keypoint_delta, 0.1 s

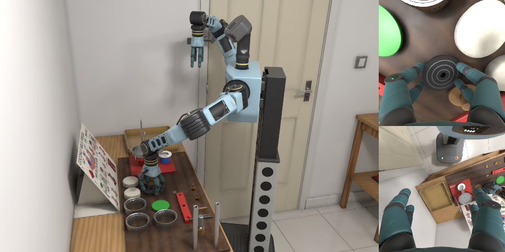R 45 441 1838, 0 100 0, -13 0 -99, 112, tips 19 -66 131, 19 66 131, -19 66 131, -19 -66 131. L -164 934 1404, 0 100 0, -85 0 53, 54, tips 19 34 130, 19 -36 131, -19 -36 131, -19 33 131. Base. Camera 967, 0 40 92, 100 -1 0

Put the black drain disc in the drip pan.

R500500500 L499497501514499492489499508t500492499i500514498m500514498r500486497 B500500500
